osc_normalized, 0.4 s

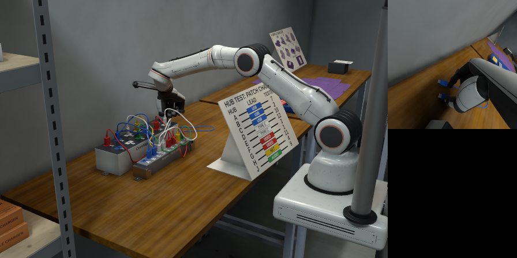R 826 -170 908, -1 2 -100, 33 -94 -3, 10, tips 21 44 176, 30 89 178, 2 62 106, -14 57 94, -30 55 85. Base. Camera -199 1270 1560, 49 -80 -36, -85 -52 1

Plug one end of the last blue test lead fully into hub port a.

[-0.029, 0.039, -0.010, 0.000, 0.000, 0.000, 0.83, 0.001, -0.006, -0.002, 0.000, 0.000, 0.000, 0.000, 0.000, 0.000, 0.000, 0.000, 0.000, 0.000, 0.000, 0.000, 0.000, 0.000, 0.000]
